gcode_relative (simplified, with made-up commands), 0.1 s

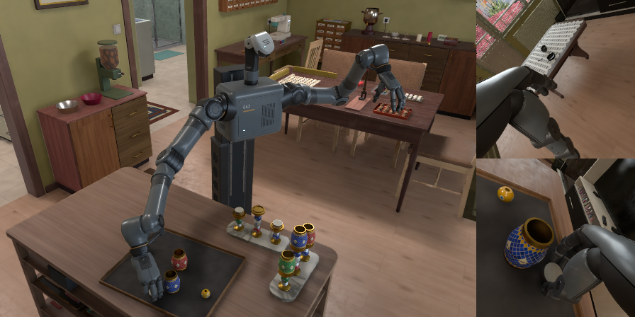R 554 -661 26, 0 0 -100, 100 -1 0, 32, tips 17 21 124, 26 70 125, 6 70 125, -13 41 66. L 422 462 449, 0 0 -100, -100 0 0, 96, tips 17 13 122, 29 -106 123, 6 -107 125, -18 -107 121. Camera 1442 -857 1020, -76 43 -49, 49 87 2

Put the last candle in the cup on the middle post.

T1 G91 G1 X0.0 Y0.0 Z0.0 A0.0 B0.0 C0.0 S17.5
T1 M100 (thumb) -0.1 3.8 -0.4
T1 M100 (index) -0.1 -2.2 -0.4
